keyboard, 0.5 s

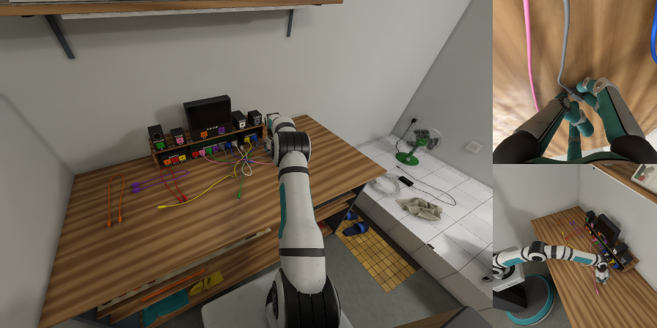R 159 715 851, 13 98 17, 58 -21 78, 36, tips 0 28 100, 17 -5 146, 15 20 147, -16 20 147, -22 -5 150. Base. Camera 736, 0 68 73, 100 0 0

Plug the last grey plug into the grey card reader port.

> little 7 5 -2
